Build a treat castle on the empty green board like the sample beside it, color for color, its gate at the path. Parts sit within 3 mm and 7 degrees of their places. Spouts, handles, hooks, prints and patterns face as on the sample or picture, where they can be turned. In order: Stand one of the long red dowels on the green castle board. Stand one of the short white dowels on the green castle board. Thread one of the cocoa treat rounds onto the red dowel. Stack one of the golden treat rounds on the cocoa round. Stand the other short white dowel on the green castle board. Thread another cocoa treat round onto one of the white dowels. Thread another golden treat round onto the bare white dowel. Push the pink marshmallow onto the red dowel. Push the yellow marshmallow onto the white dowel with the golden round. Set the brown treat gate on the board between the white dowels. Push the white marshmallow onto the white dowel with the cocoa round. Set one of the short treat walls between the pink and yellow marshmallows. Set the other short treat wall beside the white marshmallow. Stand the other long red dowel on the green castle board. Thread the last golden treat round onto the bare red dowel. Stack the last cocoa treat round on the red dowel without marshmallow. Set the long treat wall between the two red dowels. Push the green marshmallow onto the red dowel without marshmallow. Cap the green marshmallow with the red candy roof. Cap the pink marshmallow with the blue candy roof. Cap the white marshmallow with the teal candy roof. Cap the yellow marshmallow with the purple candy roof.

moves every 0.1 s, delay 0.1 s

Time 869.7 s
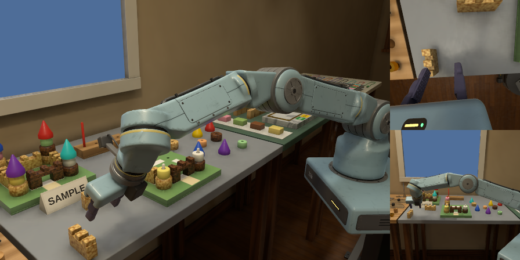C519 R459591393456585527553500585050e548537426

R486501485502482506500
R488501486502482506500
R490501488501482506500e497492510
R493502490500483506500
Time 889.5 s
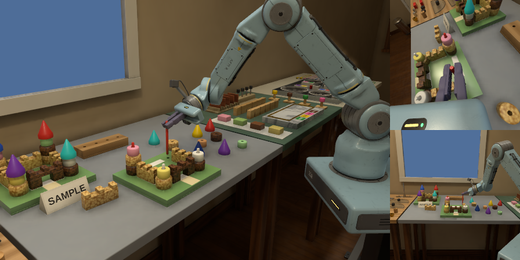C519 R479577482428541445439498579006e559494479

R500508506
R500507501
R500507500
R500509499
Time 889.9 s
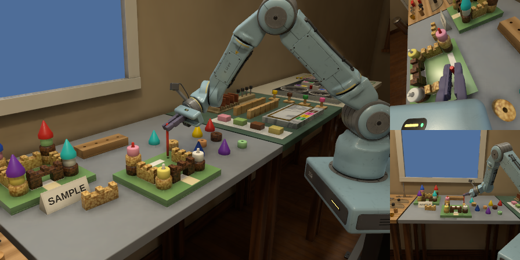C519 R479580483428541445439498579006e557496481

R499512499
R499512500
R499512500
R499512500
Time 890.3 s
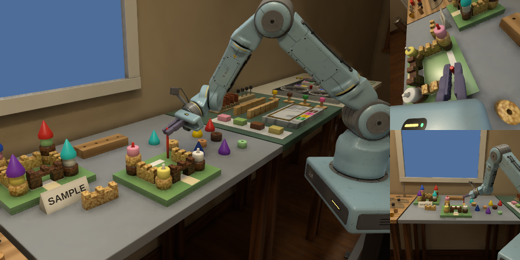C519 R479583483428540444439499579006e555498481

R499509499
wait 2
R499503500
R500500500501500500516
hold
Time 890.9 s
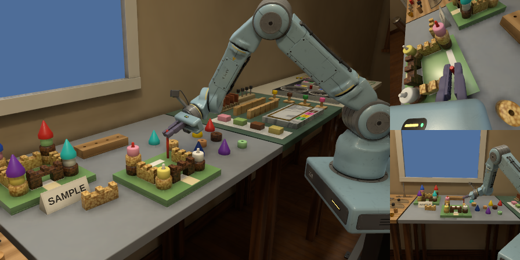C519 R479585483427541444439499579006e555499481

hold
hold
R500499501
R498498502
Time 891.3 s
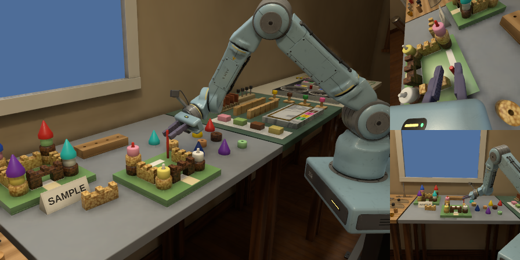C519 R479585483427541445439498579022e555499481

R497497504
R498493503
R499487502500499499500
R499484505502496497500
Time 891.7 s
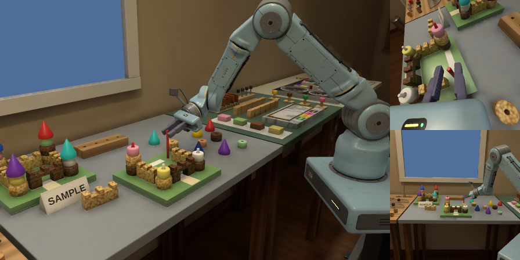C519 R478583484427541445439498579022e555498482

R499485509504492496500e505495502
R499491513505489494500
R499499515506487493532
R499505518507486493500
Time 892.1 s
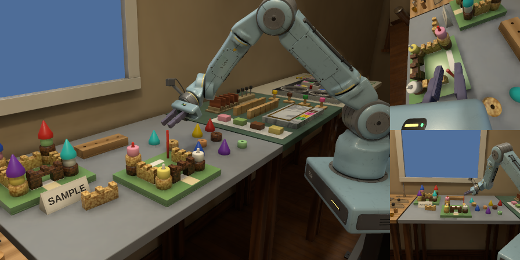C519 R478577488437548440430498572022e557496483

R499508518508486493500
R499510518509486493500
R499511518509486494500
R499511518509486495500
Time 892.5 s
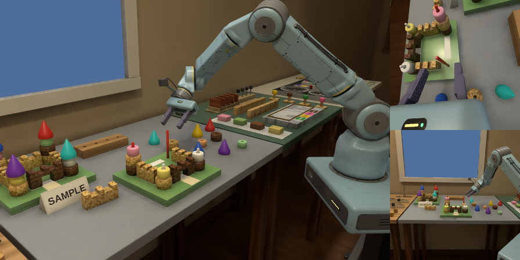C519 R477580496456562435417499555054e553501488

R499511518509486495500
R499511519509486495500
R499511519510486496500
R498511519510486497500
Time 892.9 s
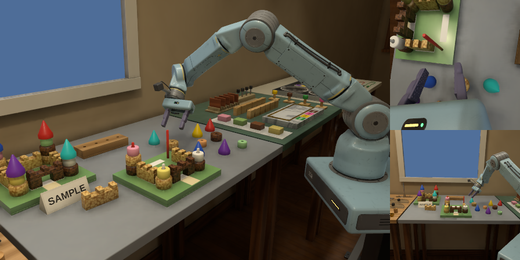C519 R477586505477575438406500534054e547511495

R498511518510486497500
R499513518510487498500
R499512516509488499500
R499509511506492499500
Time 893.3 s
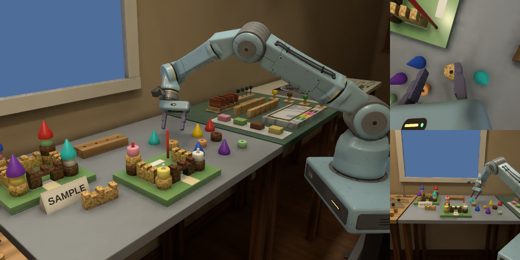C519 R476591513492584447401500514054e543519498

R499507505503496499500
hold
R500501501
hold
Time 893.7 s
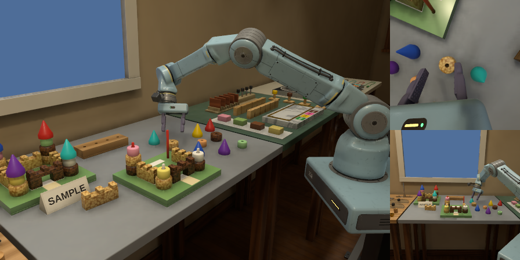C519 R476593515496587450400500508054e542521499

R500500500
hold
hold
hold
R500506500
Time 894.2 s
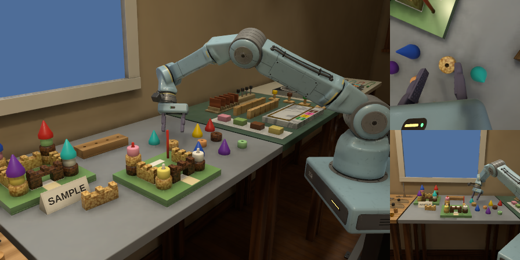C519 R476593515496587450400500508054e542521499

R499514499
R499525498
R500530498
R501526499
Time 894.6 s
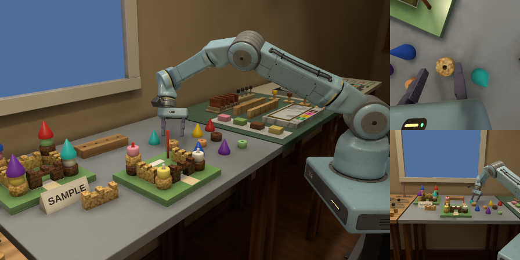C519 R476599515496587450400500508054e541523499

R502517499500500500483
R502507500
R501502500
hold
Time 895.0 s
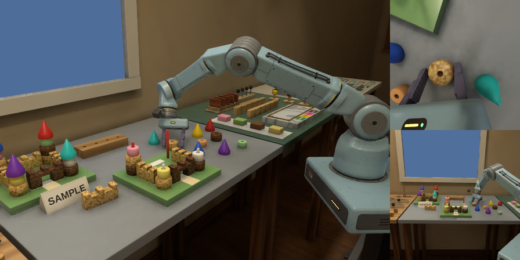C519 R476607514496587450400500508048e539527499

R501500500
hold
hold
hold
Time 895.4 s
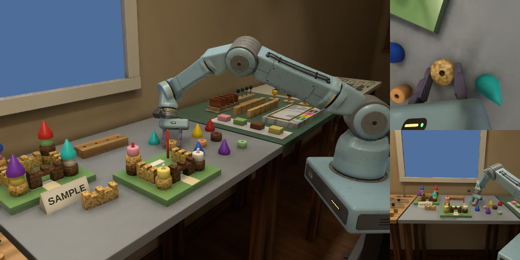C519 R477607514496587450400500508040e539527499

hold
R500495500
R500488498500499500500
R500477493500496501500
R499469487500492501500
R500465480500487500500
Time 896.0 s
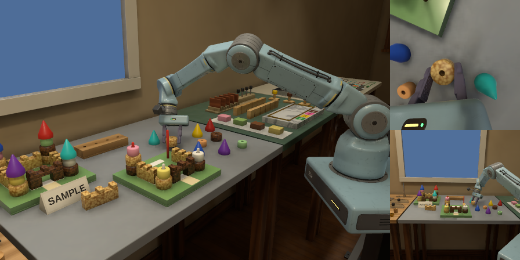C519 R477600512498587450400499504040e541522497

R500466476501484500500
R500469474501483500500
R500470474500483500500
R500471474500483500500
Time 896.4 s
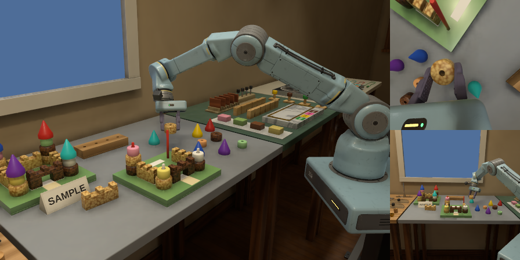C519 R477587503508587452401500484040e543518494

R500472475500484500500
R500477478500486500500
R500483483500488500500
R500491488500492501500
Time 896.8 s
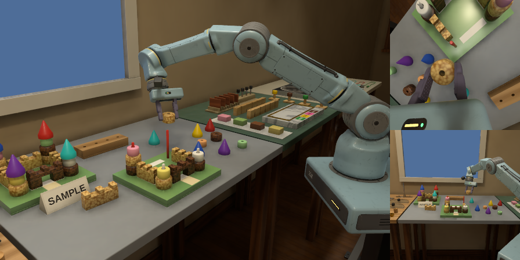C519 R477575493519587455408500461040e543516490

R500497494500496500500
hold
R500501500
hold
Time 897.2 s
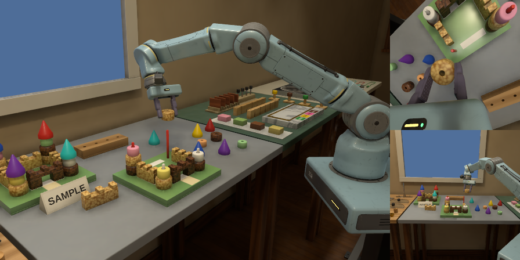C519 R477573489522587457411500454040e543516488

hold
hold
R501501494
R501502487499500500500
R501504480
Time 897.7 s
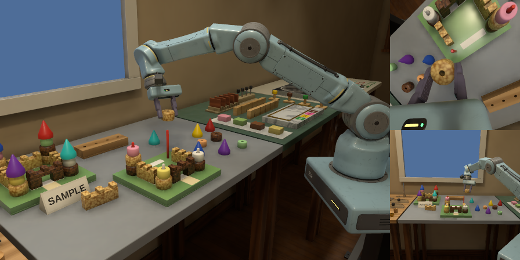C519 R477573489522587457411500454040e543515488

R501507478e500498483
R501510484
R500510492
R500508498
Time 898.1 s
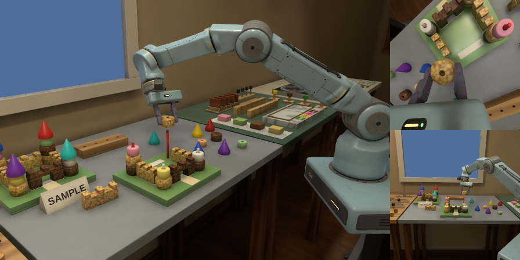C519 R477577480522587456411499454040e543515482

R500507499
R500508500
R500511500
R500516500
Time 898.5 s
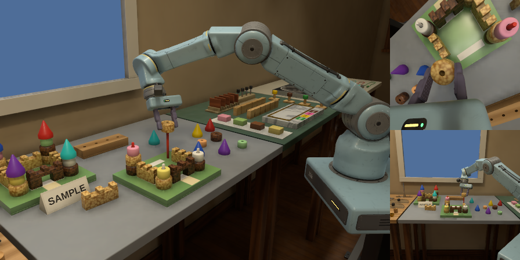C519 R477580480522587456411499454040e542516481

R500521500
R500524500
R500525499
R500525499
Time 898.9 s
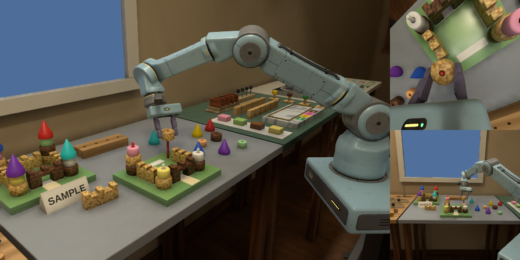C519 R477587480522587456411499454040e541518481

R500524500
R500524500
R501524500
R501521499
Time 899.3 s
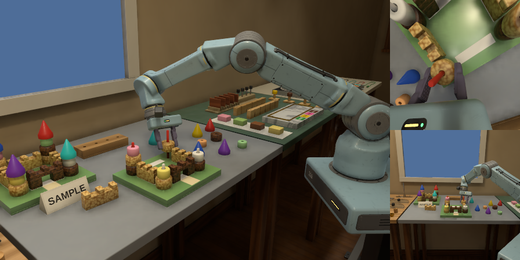C519 R477598480522587456411499453040e538523481

R500516499
R500510499
R501506499
hold
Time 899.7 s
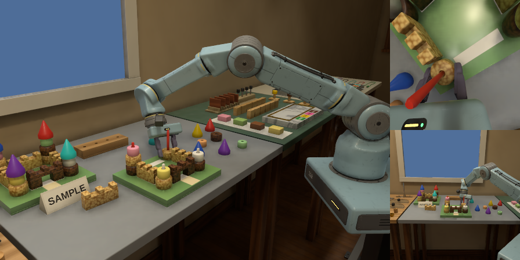C519 R477602480522587456411499454040e538525481

hold
R500503499
R499501499499500500513
R499500499
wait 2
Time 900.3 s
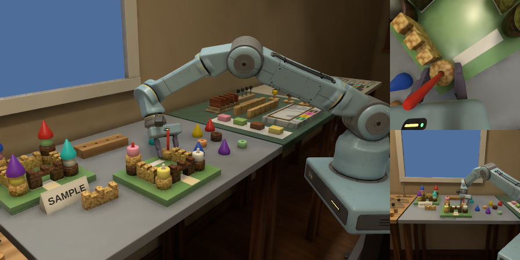C519 R477602479523587455411499454052e538525481

hold
R498499500
R497497499
R498493499
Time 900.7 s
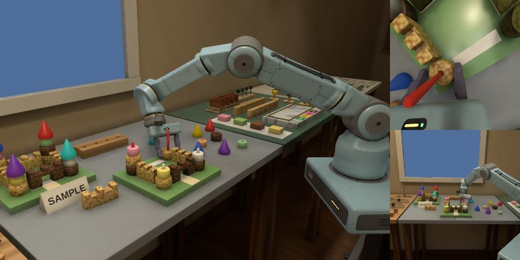C519 R476601479522587455411499454053e537526482

R499486499
R500475499
R500466501501500500503
R502460503501499501500
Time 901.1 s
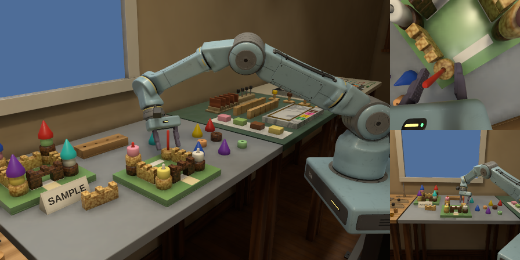C519 R476594479522587455411499454053e539523482

R505462507501498501500
R511470514503497501500
R517481522505496502500
R524492530506494504500
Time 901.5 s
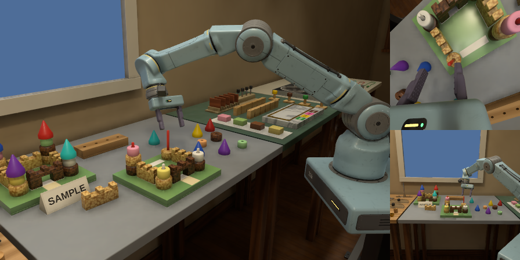C519 R480579484522589459413499451056e544514482

R528501537507492504500
R531507541508492504500
R531509542507493504500
R532509540506494504500
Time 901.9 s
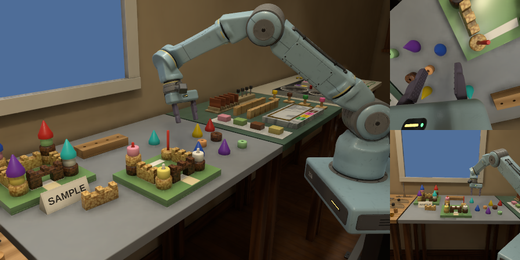C519 R494580502519594472420499441056e553501486

R531510540505495503500
R531510540504496502500e511490510
R531510539502498501500
R530512538501499501500
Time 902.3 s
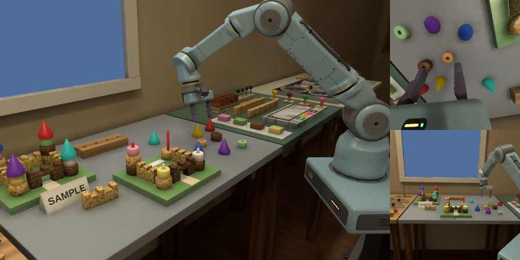C519 R507585520517596479423500436056e558496491

R529514537501499501500
R522516528
R515517518
R508514509501500500500
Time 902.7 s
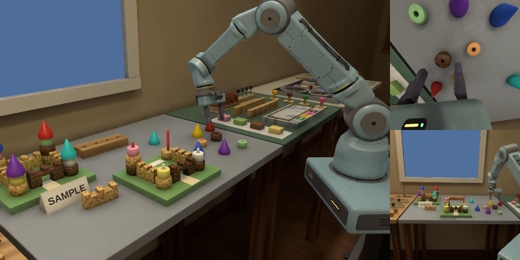C519 R518591532517596480424499435056e560497498

R503508504
hold
hold
hold
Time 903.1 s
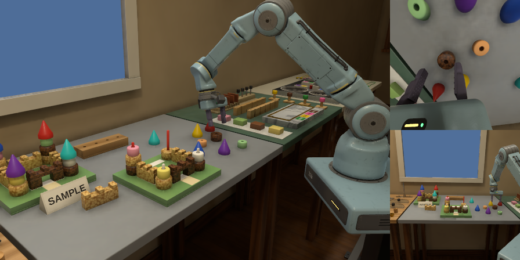C519 R518594533517597480424500435056e559497499

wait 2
R500506499
R499514499
R499524499
R500529500
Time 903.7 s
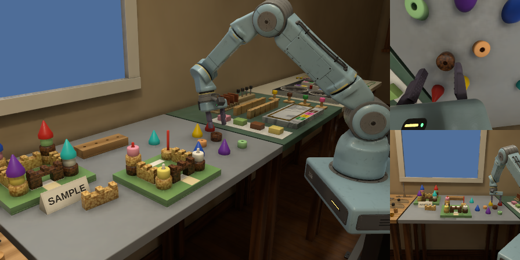C519 R518596533517597480424500435056e558499499

R501525501
R502516501500500500482
R502507501
R501502501
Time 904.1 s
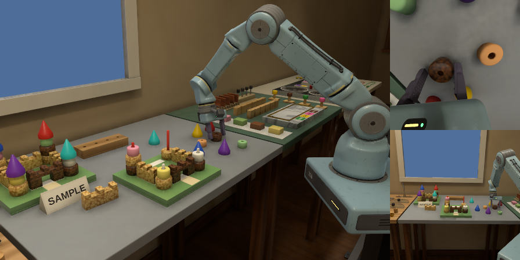C519 R518607533517597480424500435053e554504501

hold
hold
hold
R499493499500500500496
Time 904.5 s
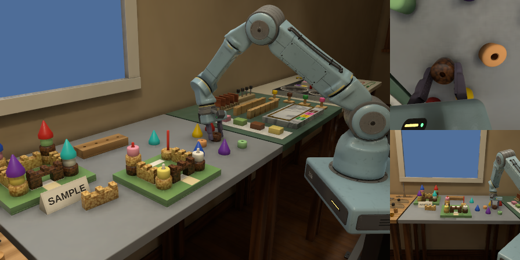C519 R519607534517597480424500435041e554504501

R497485497
R490476488
R482472477
R474472469500501500500
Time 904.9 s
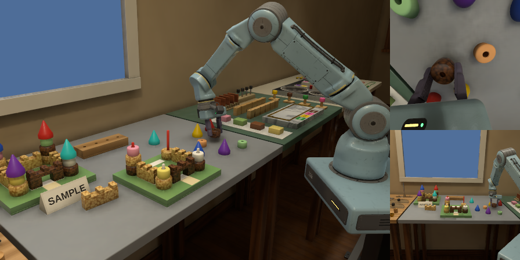C519 R517601531517597480424500435041e556501499

R471474465
R468476462500501501500
R468477461500501501500
R467477460
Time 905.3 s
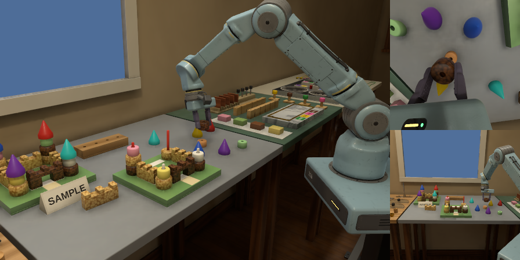C519 R504589516516597480423500436041e556498489

R468478461500501500500
R468478461500502500500
R468479462
R472483466
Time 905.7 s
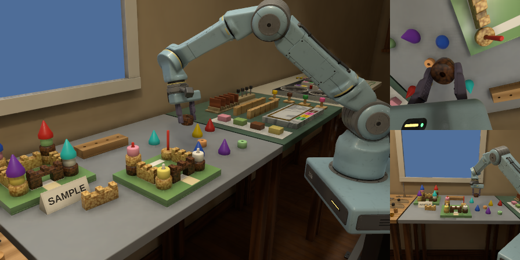C519 R488578497515597480421500438041e552502479

R477487472499501501500
R485494483
R492499491
R497501496
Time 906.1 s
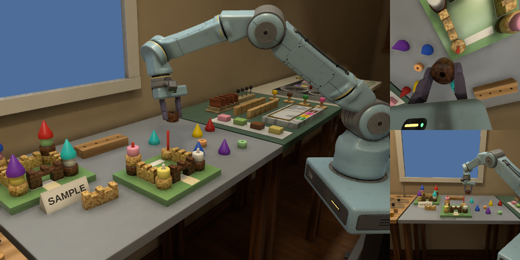C519 R480573486514597480421499439041e549505477

hold
hold
hold
hold
R499501497
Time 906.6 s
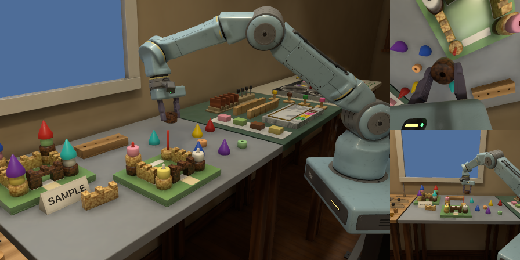C519 R479574486514597479421499439041e549506476

R498502492
R497504486500500499500
R496507484
R497509488
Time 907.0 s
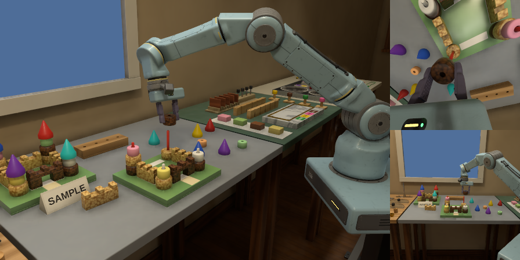C519 R478576481515597479421499439041e548507474

R499508495
R500507499
R500507500
R500510500
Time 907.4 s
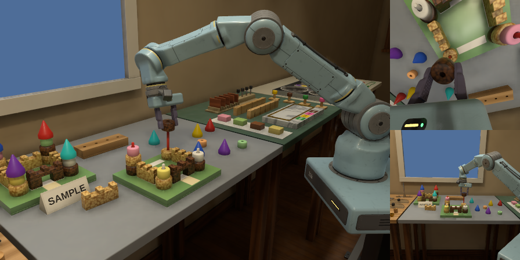C519 R478578479515597479421499439041e547508473

R500514500
R500520501
R499524501e493510497
R499527501e492512497
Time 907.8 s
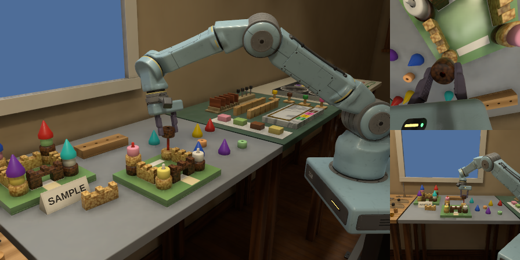C519 R478585479515597479421499439041e546510473

R499527501e493511498
R500523501
R500518501
R500512500
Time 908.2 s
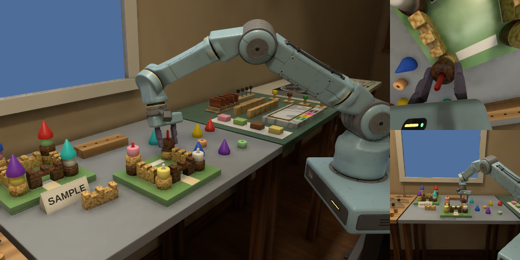C519 R478594480515597479421499439041e543514472

R500506500
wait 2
R500503500
R499501500500500500512
R499500500
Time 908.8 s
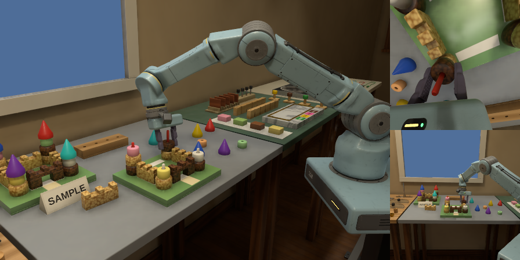C519 R478595480515597479421500439041e543515472

hold
hold
hold
R499498499
R498496498
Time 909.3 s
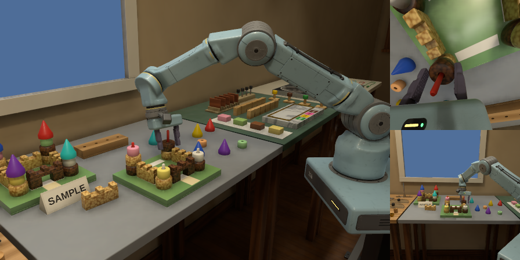C519 R477595480515597479421500439053e543515472

R498491498
R499484499
R498471498
R496462495499502500500
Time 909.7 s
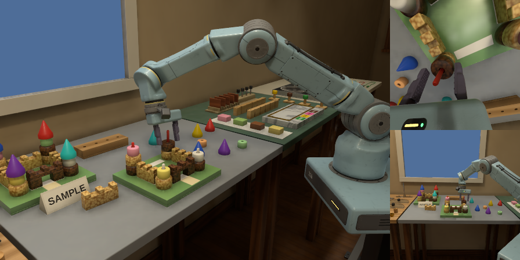C519 R477590479515597479421500439053e544514472

R492463489499505499500
R488470482498508498480
R481485472497512498500
R476498465497515498500
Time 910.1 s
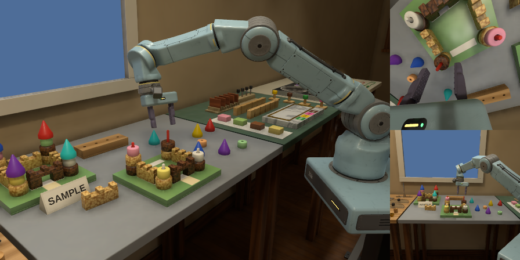C519 R472575473515596476415500447048e545512472

R475507462497517498500
R475509464496519499500
R477509467495519499500
R478509469495519499500
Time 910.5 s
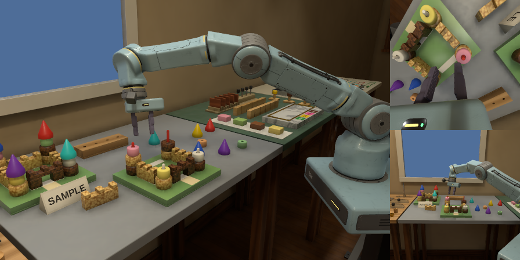C519 R461578455509594467404500474033e538526467

R480509472495519499500
R482508474496519500500
R483507477496519500500
R484506477495519500500
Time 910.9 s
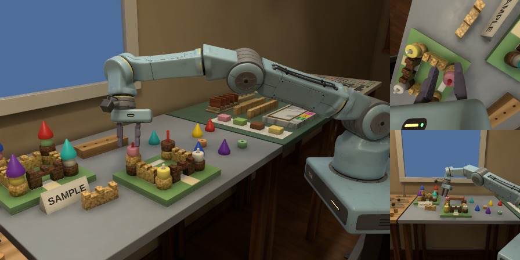C519 R453581444499591460400500502033e535534464

R484507479495519501500
R484506480496519501500
R484505481496519501500
R484505482496519502500
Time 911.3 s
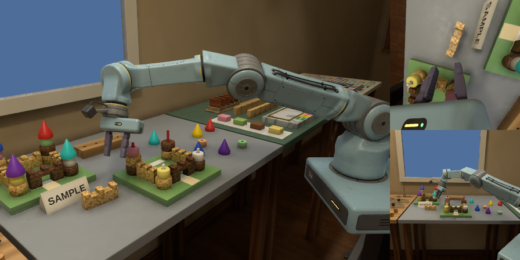C519 R446583435486588455405500530033e535537460

R485505483496519502500
R485505482496519502500
R485508483496519503500
R486509483497518503500
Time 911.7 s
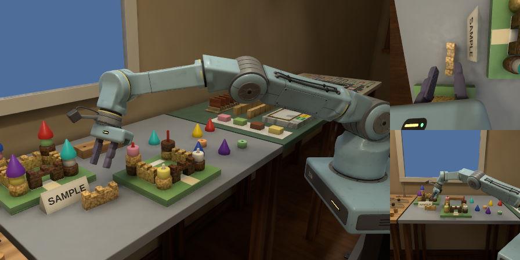C519 R440586428473586456415500553033e535537456

R487512485497517503500
R489516487498514502500
R494514493499508502500
R497509497500503501500
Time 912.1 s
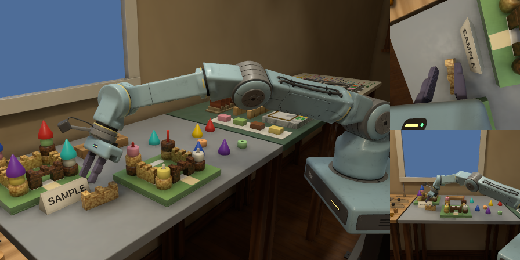C519 R435591421461583460429500570033e536539450

R499504500
R500502500
hold
hold
hold
